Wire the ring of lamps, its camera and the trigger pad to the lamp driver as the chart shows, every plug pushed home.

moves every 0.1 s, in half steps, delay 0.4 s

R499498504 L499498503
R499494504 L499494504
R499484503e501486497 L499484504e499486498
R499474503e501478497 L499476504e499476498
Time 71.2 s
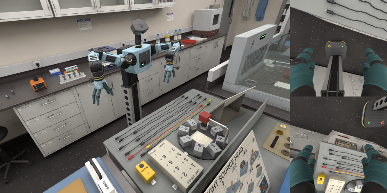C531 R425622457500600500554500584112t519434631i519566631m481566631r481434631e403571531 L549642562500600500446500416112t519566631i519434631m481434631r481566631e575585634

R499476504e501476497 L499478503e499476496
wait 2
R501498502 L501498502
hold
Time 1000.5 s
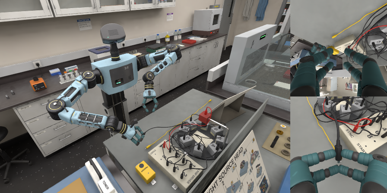C531 R490666407577563509519490402007t519488608i519512608m481505607r481495607e374610412 L502640441501578437600500502023t518520631i519481631m481480631r481520631e552575528

R535490547508508461500e497620560 Le497494499
R534490545508510461500
R532490544509510459500
R531492540508512461500
R528494539507512466500
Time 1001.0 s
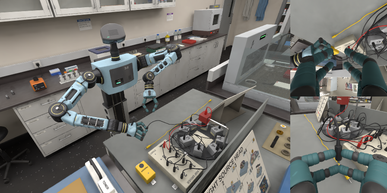C531 R497663416594534508511493401007t519488608i519512608m481505607r481495607e374619416 L502640441501578437600500502023t518520631i519481631m481480631r481520631e552575528

R524496532504508475500
hold
hold
hold
R499498503502502499500
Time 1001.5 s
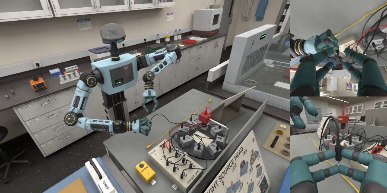C531 R505660426600506503503498400007t519488608i519512608m481505607r481495607e376650441 L502640441501578437600500502023t518520631i519481631m481480631r481520631e552574528

R499498503
hold
hold
L501506489
L501516472499500503500
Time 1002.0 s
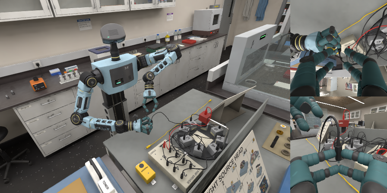C531 R507660428600500501501500400007t519488608i519512608m481505607r481495607e378655449 L502640441501578437600500502023t518520631i519481631m481480631r481520631e552574528

L502524461
L502526457497502505500
L503524459
L501520466
L500516470499500503500
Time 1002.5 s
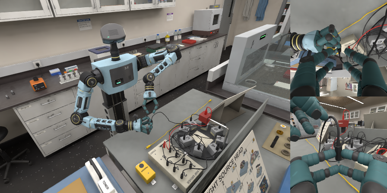C531 R507660428600500500500500400007t519488608i519512608m481505607r481495607e378655449 L502642438501578437600501502023t518520631i519481631m481480631r481520631e551575526

L498514475
L499512477
L499510479
L499506485
hold
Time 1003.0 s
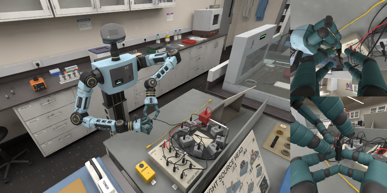C531 R507660428600500500500500400007t519488608i519512608m481505607r481495607e378655449 L503647429498577436600503501023t518520631i519481631m481480631r481520631e550579520

hold
hold
L499500503
hold
Lt500495500i500505500m500505500r500495500
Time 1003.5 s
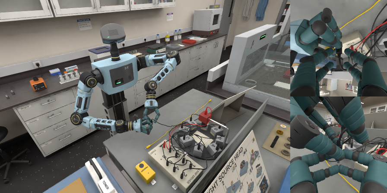C531 R507660428600500501501500400007t519488608i519512608m481505607r481495607e378655449 L503649425498577436600504501023t518520631i519481631m481480631r481520631e548581517

hold
Lt500495500r500495500
Lt500495500i500505500m500505500r500495500
Lt500495500i500505500m500504500r500495500
Lt500499500i500505500m500505500r500495500
Lt500501499i500499500m500505500r500495500
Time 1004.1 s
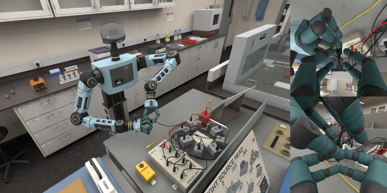C531 R507660428600500501501500400007t519488608i519512608m481505607r481495607e378655449 L503649425498577436600504501017t518517631i519484631m481483631r481517631e548581517

Lm500505500r500495500
Lm500505500r500495500
Lm500505500r500494500
Lm500505500r500494500
Lt500501501i500501500m500505500r500493500
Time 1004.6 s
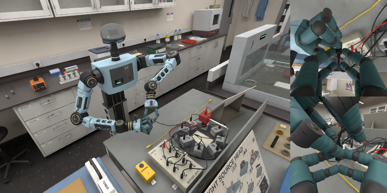C531 R507660428600500501501500400007t519488608i519512608m481505607r481495607e378655449 L503649425498577436600504501011t518514631i519487632m481490631r481511631e548581517

Lt500501500m500506499r500493499
Ri500489491 Lt500492497i500513495m500514493r500485492
Lt500481491i500528485m500529481r500470480
Lt500474485i500538473m500539467r500460466
Lt500474485m500539467
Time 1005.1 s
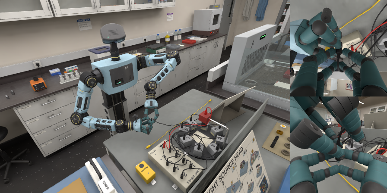C531 R507660428600500501501500400007t519488608i519512608m481505607r481495607e378655449 L503649425498577436600504501013t518515631i519486631m481494632r481507633e548581517

Lt500475486i500537473
Lm500538468
hold
hold
hold
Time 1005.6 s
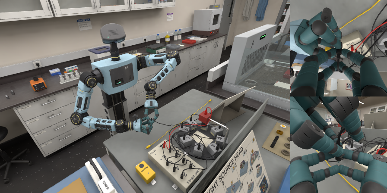C531 R507660428600500501501500400007t519488608i519511608m481505607r481495607e378655449 L503649425498577436600504501006t518512629i519489630m481495632r481505632e548581517

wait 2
Rt500504498i500493496m500495496r500505496
Rt500501499i500499499m500499499r500501499
Rt500498500i500502500m500502500r500498500
Rt500496500i500504500m500504500r500496500
Rt500493500i500507500m500510500r500490500
Rt500492500i500507500m500510501r500490501
Rt500497501i500503501m500508502r500492502
Rr500495502
Rt500502501m500503501r500497501
hold
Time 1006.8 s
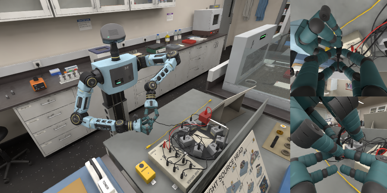C531 R507660428600500500500500400019t519482608i519517608m481512607r481488607e378655449 L503649425498577436600504501006t518512629i519489630m481495632r481505632e548581517

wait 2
R499502503 L499496503
R499506503 L499494503
R496510501 L499490503
R492514503 L501486502
R482514504 L501482502
R470512504 L499480503
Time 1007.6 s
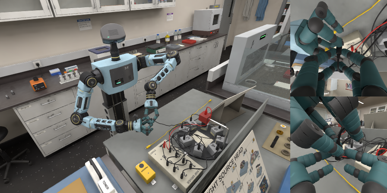C531 R507660428600500501501500400021t519481609i519519609m481519609r481481609e378655449 L503649425498577436600504501006t518512629i519489630m481495632r481505632e548581517

R453506503 L499480503
R435500501 L499480503
R433496502 L505476509
R454496503 L523466524499502498500e508474531
L539456540501502496500e519470555
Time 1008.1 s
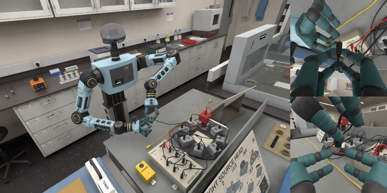C531 R504663428600500501501500400021t519481609i519519609m481519609r481481609e377656454 L503646425498577436600504501006t518512629i519489630m481495632r481505632e548580517

L548450549e523472568
L551448552501504497500e523478575
L551448552501504497500
L551448550501504497500
L552448548499504496500
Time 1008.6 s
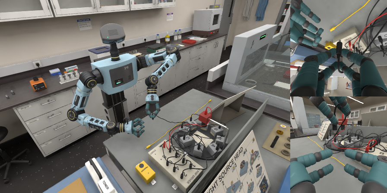C531 R492663428600500501501500400021t519481609i519519609m481519609r481481609e368654459 L506640428498577436600502501006t518512629i519489630m481495632r481505632e550575523

L553446545
L553446543497502499500
L554444541496502499500
L556446540496504499500
L556444540496504499500
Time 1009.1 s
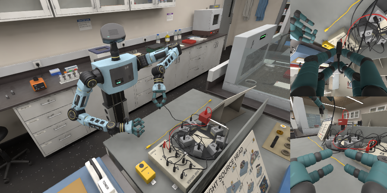C531 R493663428600500501501500400021t519481609i519519609m481519609r481481609e369654460 L518628439498577436600500498006t518512629i519489630m481495632r481505632e554572541

L558444540496504499500
L558444540494502500500e494514557
L557444538494502500500e493512555
L555444538494502500500
L553444537
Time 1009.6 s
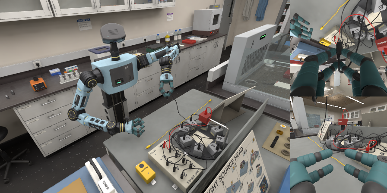C531 R493663428600500501501500400021t519481609i519519609m481519609r481481609e369654459 L532614450497574433600500495006t518512629i519489630m481495632r481505632e556575561

L551444533496502501500
L548446528496502501500
L542446524496502499500
L538448519
L535448516496500499500
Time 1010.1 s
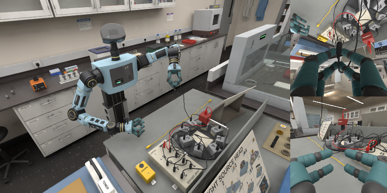C531 R493663428600500501501500400021t519481609i519519609m481519609r481481609e369654459 L543603458496571430600499493006t518512629i519489630m481495632r481505632e554578571

L532448514
L532448514
L532448513497500499500
L532448513496500499500e495482497
L530450513e496484495
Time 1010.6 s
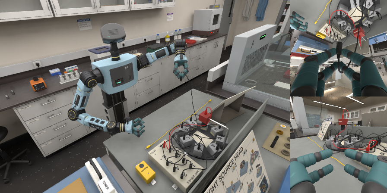C531 R493663428600500501501500400021t519481609i519519609m481519609r481481609e369654459 L553591463494569428600500492006t518512629i519489630m481495632r481505632e553579574

L530448513e497484492
L530448513497498499500
L527456510
L515472508497500499500
L505488503498500501500
